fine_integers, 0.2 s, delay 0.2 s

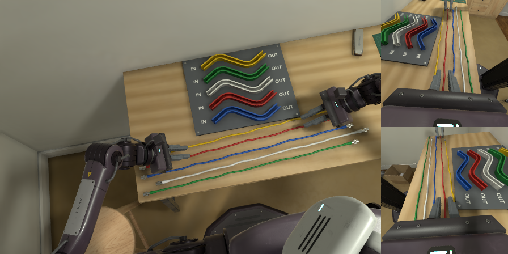R 425 -183 58, -6 76 -64, 100 8 0, 17. L 392 209 58, 6 -77 -64, -100 -8 0, 17. Base. Camera 110 169 1112, 32 1 -95, -16 -98 -6
42476,-18337,5833,-16243,-17531,-7552,1657,39229,20906,5819,17750,-16421,8316,1669,0,0,0

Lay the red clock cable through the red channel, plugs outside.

42335,-18298,2540,-16388,-17408,-7604,1657,39099,20904,2414,17665,-16480,8266,1669,-1,-12,2
